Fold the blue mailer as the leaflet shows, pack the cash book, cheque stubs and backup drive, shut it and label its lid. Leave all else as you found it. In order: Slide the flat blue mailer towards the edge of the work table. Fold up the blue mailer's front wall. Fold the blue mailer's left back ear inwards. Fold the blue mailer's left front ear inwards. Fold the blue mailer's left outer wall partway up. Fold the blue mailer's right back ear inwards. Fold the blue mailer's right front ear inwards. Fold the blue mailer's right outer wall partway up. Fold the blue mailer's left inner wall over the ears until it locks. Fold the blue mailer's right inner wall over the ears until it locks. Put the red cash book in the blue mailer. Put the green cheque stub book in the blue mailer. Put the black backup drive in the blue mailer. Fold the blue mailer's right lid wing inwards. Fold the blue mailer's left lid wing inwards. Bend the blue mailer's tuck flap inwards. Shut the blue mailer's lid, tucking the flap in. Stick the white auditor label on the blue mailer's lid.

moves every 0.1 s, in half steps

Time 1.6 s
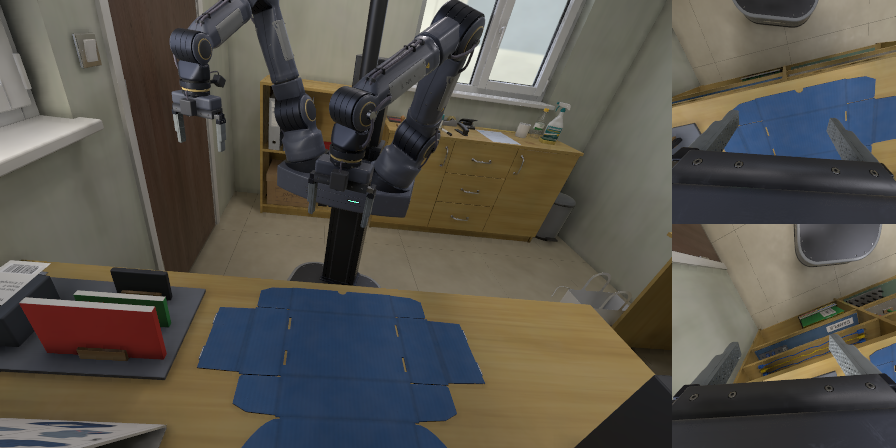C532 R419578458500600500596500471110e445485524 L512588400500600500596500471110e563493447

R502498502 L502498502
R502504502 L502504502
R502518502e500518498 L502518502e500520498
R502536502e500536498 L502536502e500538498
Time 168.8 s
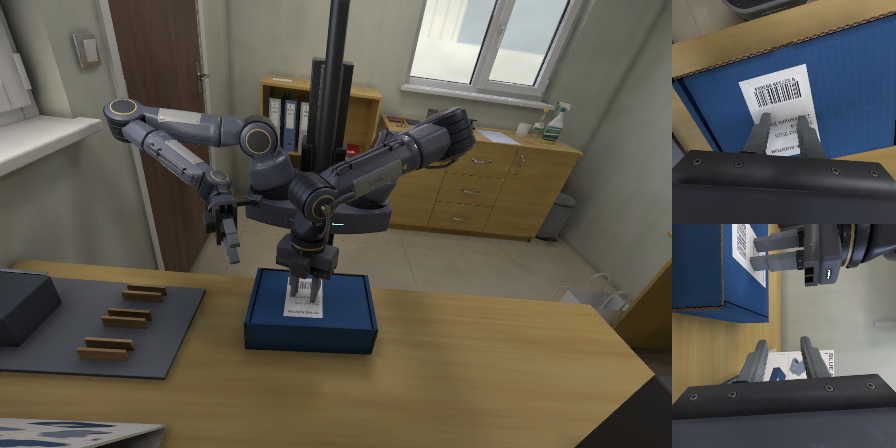C532 R458604380542518411507402484040e369569466 L498620370500600499595499470032e562538410

R411458459500528500500
R413460458498528500500
R424466465498524500500
R443472474500520500500 L502508502
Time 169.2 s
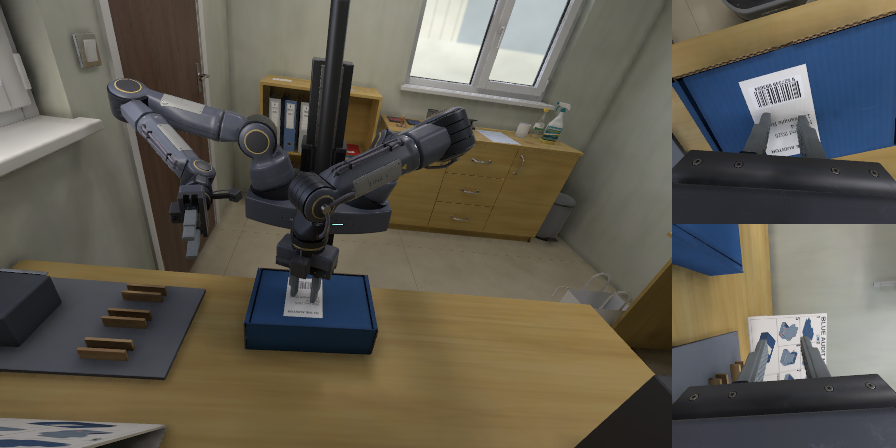C532 R441596371525517405504402483040e370558473 L498620370501600499595499470032e562538410

R469484487 L502498502
R492494497 L501486506
L500478520
L502480536
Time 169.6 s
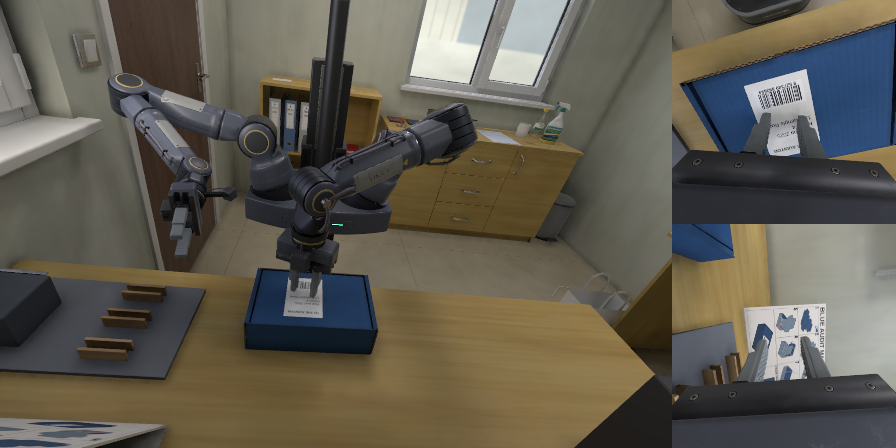C532 R438595370522518404504402483040e370555474 L498617373500600500595500469032e562536411

L502490542
R502498502 L500498542
L501508528
L501518510
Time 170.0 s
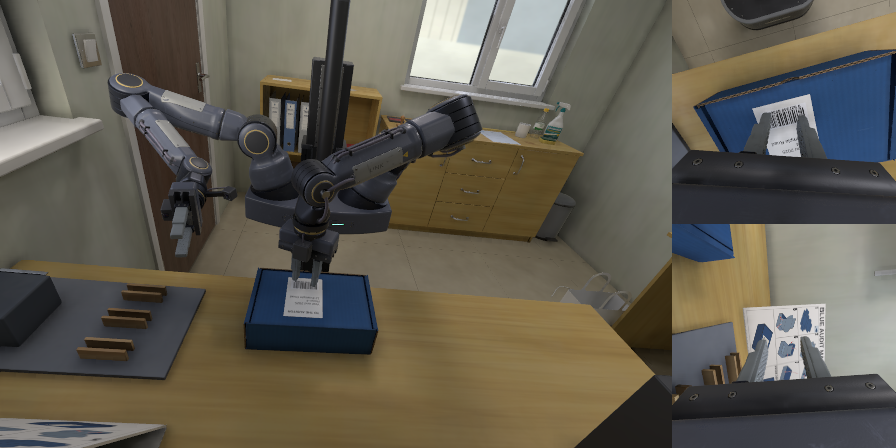C532 R438595370522518404504402483040e370555474 L498618380500600500595500470032e564533413

L500522502
L502520502
L502512502
hold
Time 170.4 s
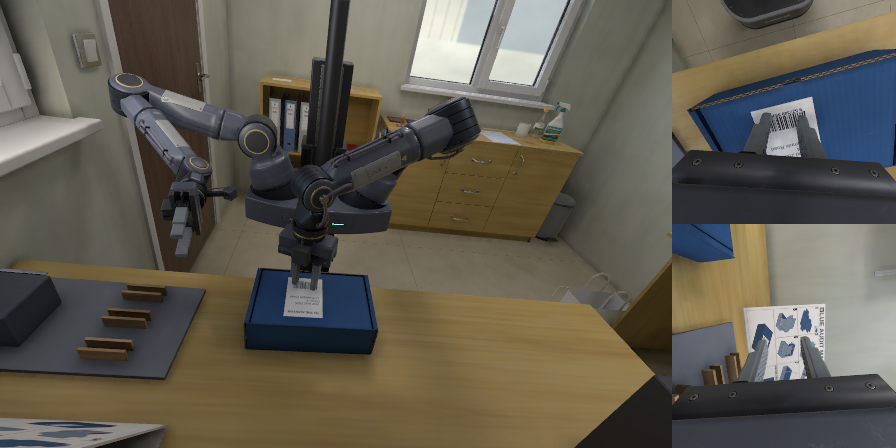C532 R438595370522517404504402483040e370555473 L498620380500600500595500470032e563534413

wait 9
R504498502
hold
hold
hold
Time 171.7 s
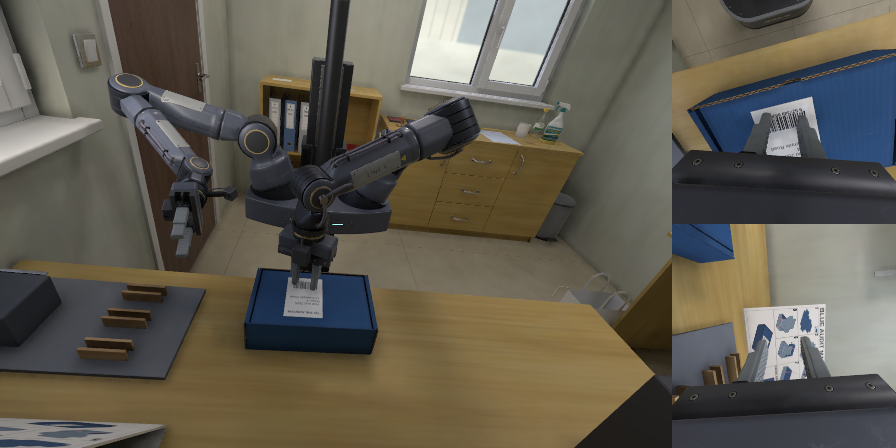C532 R438595370522518404504402483040e370555473 L498620380501600499595499470032e563534413

L502488502e508502499
L504464502502500502528e511492505
L514438495e516478515
R502498504 L527426487e520474520
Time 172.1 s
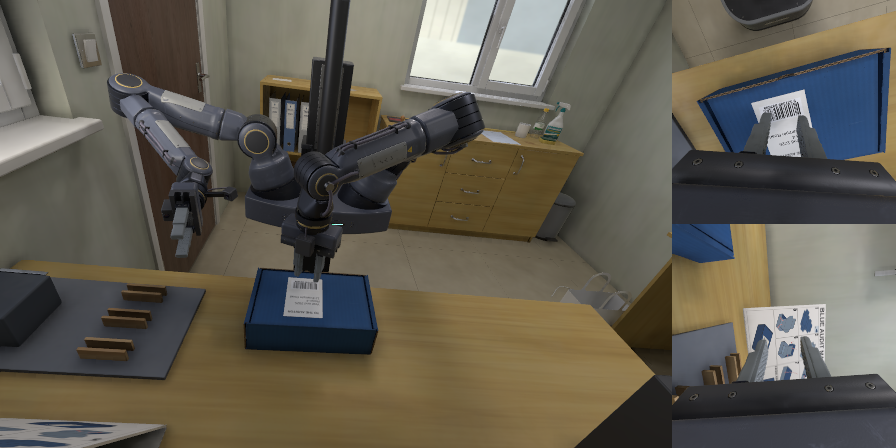C532 R438595370522518404504402483040e370555473 L500611378500600500595500470032e565531414

L542430478e526478522
L555440470e530484519
L561444466e532486517
L559448468e528488515
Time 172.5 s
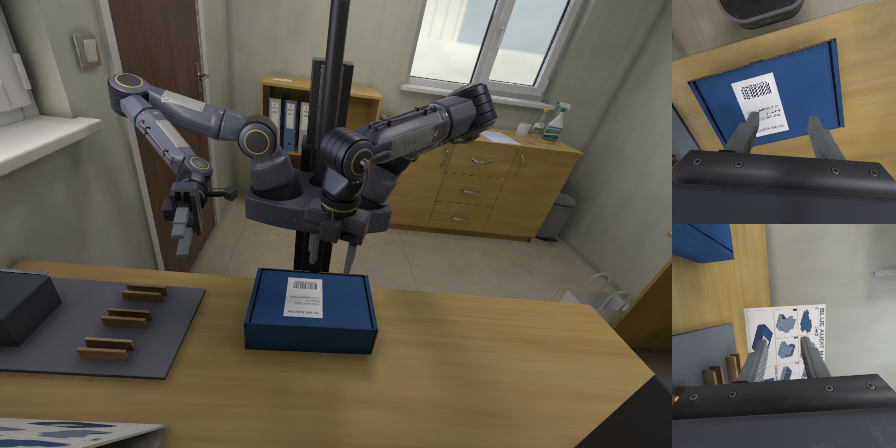C532 R438595370522518404504402483040e370555473 L511598372500600501595501470060e572527419

L559448468e523490514
L561448468e521494512
L550458475
L536472482
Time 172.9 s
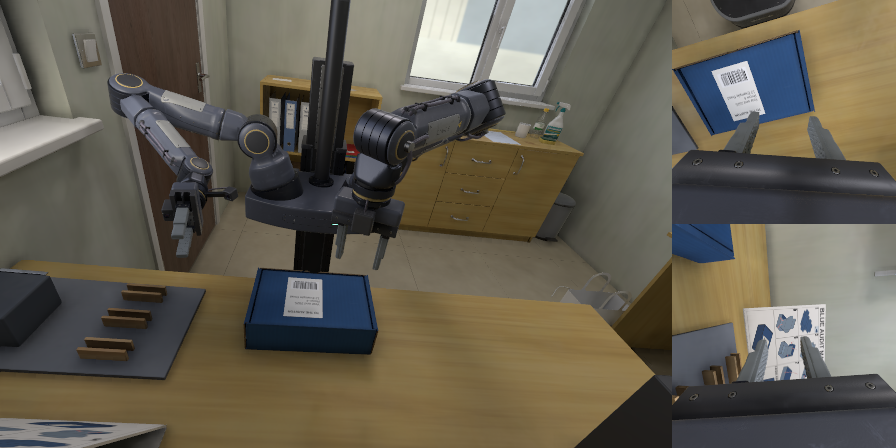C532 R438595370522518404504402483040e370555473 L523588365500600501595501470060e577525421

L517484492
hold
L502500502
hold
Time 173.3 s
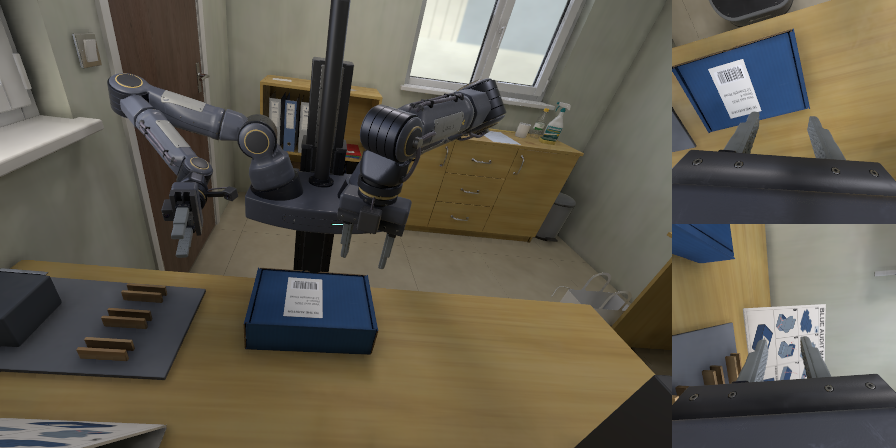C532 R438595370522518404504402483040e370555473 L524587364500600501595500470060e577525422

hold
hold
hold
hold
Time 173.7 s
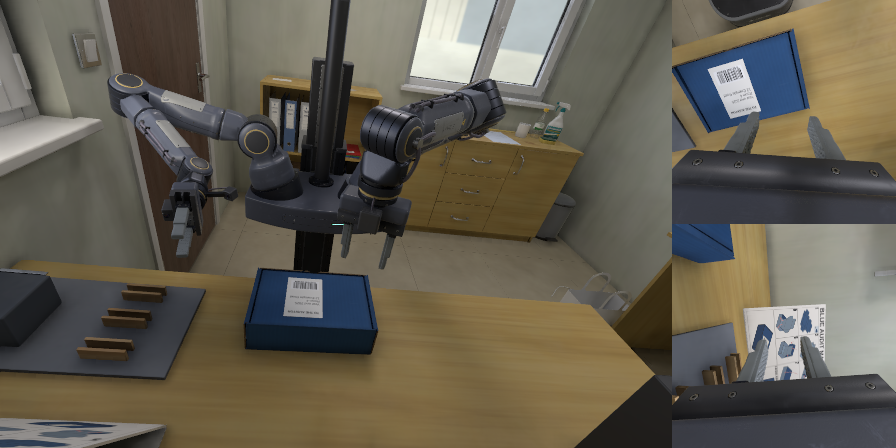C532 R438595370522518404504402483040e370555473 L524587364500600501595500470060e577525422

hold
hold
hold
hold
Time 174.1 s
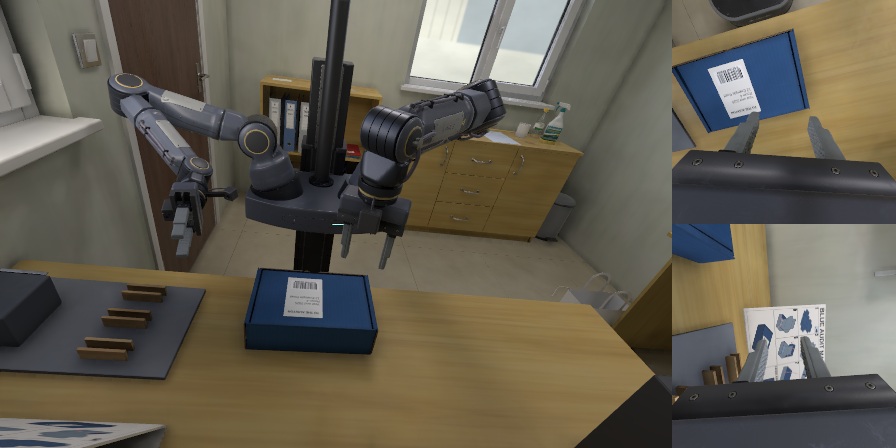C532 R438595370522518404504402483040e370555473 L524587364500600501595500470060e577525422

done
